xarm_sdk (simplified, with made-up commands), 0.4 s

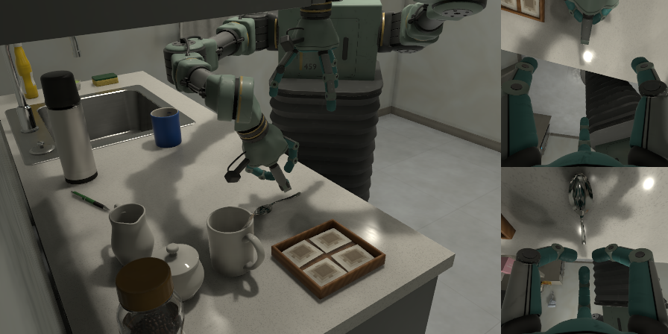R 530 -60 61, -40 30 -87, -87 -43 25, 25, tips 0 -20 132, 18 10 133, -18 10 133. L 453 -10 228, 0 0 -100, 0 -100 0, 142, tips 0 82 147, 71 -41 147, -71 -41 147. Camera 1312 51 505, -86 -20 -47, -21 98 -3
right.set_servo_cartesian([529.8, -60.2, 61.4, 163.7, 25.6, -71.0])
right.set_gripper_position(150)
right.move_thumb(0.0, -20.4, 132.4)
right.move_index(17.8, 10.5, 132.6)
right.move_middle(-17.9, 10.0, 132.6)
left.set_servo_cartesian([452.6, -9.8, 228.0, -179.9, 0.1, 0.1])
left.set_gripper_position(850)
left.move_thumb(0.0, 82.0, 146.6)
left.move_index(71.1, -41.0, 146.5)
left.move_middle(-71.1, -41.1, 146.5)

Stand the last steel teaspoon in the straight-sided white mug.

right.set_servo_cartesian([515.9, -48.0, 22.4, 163.7, 25.7, -67.1])
right.set_gripper_position(152)
right.move_index(18.3, 10.5, 132.1)
right.move_middle(-18.2, 10.1, 132.8)
left.set_servo_cartesian([452.6, -10.1, 228.0, -180.0, 0.0, 0.0])
